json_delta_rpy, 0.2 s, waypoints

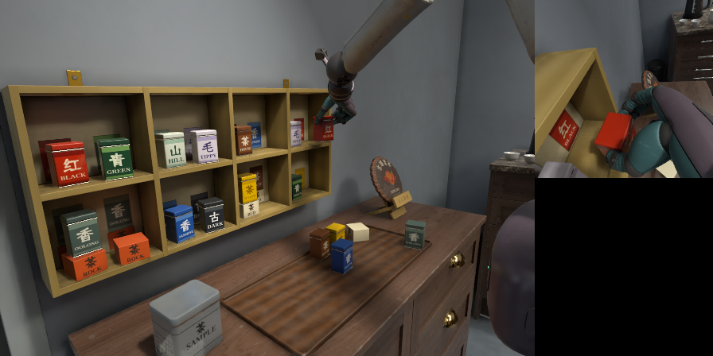R 678 -346 1190, 72 -10 -69, -14 -99 0, 47, tips 15 16 124, 23 78 125, 6 78 125, -10 43 56, -22 41 51. Base. Camera 99 472 1241, 70 -68 -22, -70 -71 -4

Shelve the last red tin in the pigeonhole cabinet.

{"arm": {"position": {"x": 35.4, "y": -6.8, "z": -5.0}, "rotation": {"roll": 0.0, "pitch": -0.1, "yaw": 0.0}, "grip": 0.34, "thumb": {"thumb_x": 0.3, "thumb_y": 15.8, "thumb_z": -3.1}, "index": {"index_x": 0.0, "index_y": -7.6, "index_z": -0.9}, "middle": {"middle_x": -0.7, "middle_y": -8.1, "middle_z": -1.8}, "ring": {"ring_x": 0.6, "ring_y": -1.3, "ring_z": 0.2}, "little": {"little_x": 0.8, "little_y": -0.9, "little_z": 0.9}}, "base": {"forward": -0.1, "left": -0.5, "turn_left": 0.0}}
